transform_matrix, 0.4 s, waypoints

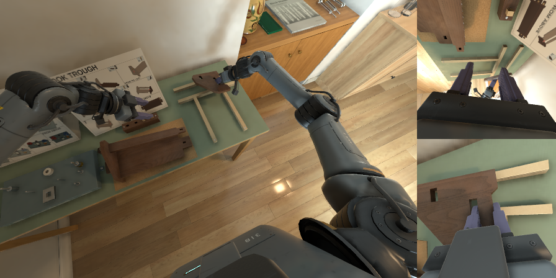R 735 -316 76, 56 27 -78, 11 -96 -25, 28. L 595 86 223, 19 -51 -84, 97 -2 24, 50. Base. Camera 211 -22 703, 33 -14 -93, -39 -92 0
right matrix: 0.820 0.107 0.562 0.735 -0.059 -0.961 0.270 -0.316 0.569 -0.255 -0.782 0.076; gripper: 0.028
left matrix: 0.139 0.971 0.193 0.595 0.860 -0.022 -0.510 0.086 -0.491 0.237 -0.838 0.223; gripper: 0.050
base: 0.000 0.000 0.000

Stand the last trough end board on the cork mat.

right matrix: 0.848 0.188 0.495 0.691 -0.117 -0.845 0.522 -0.229 0.516 -0.500 -0.695 0.086; gripper: 0.000
left matrix: 0.553 0.791 0.261 0.627 0.726 -0.304 -0.617 0.042 -0.409 0.531 -0.742 0.211
